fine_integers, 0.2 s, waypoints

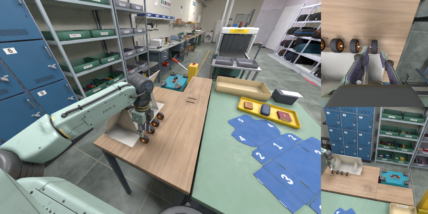R 515 266 91, -1 6 -100, -100 -6 0, 30. Base. Head 26 37. Camera 234 38 504, 72 35 -60, 44 -90 0
51475,26621,9064,-22584,21260,723,3015,0,0,0,4516,6478

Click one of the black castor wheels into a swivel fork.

51488,26832,5860,-22587,21258,722,915,-20,-23,-2,4493,6476
